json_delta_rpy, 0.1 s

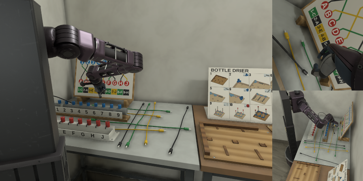R 462 -293 84, -2 -24 -97, 99 -10 0, 11, tips 14 23 90, 15 56 92, 5 36 62, -8 34 55, -18 33 50. Base. Camera -613 -220 420, 93 -26 -27, -27 -96 -1

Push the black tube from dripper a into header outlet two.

{"arm": {"position": {"x": -5.0, "y": -8.8, "z": -8.8}, "rotation": {"roll": 0.1, "pitch": -0.1, "yaw": -0.9}}}
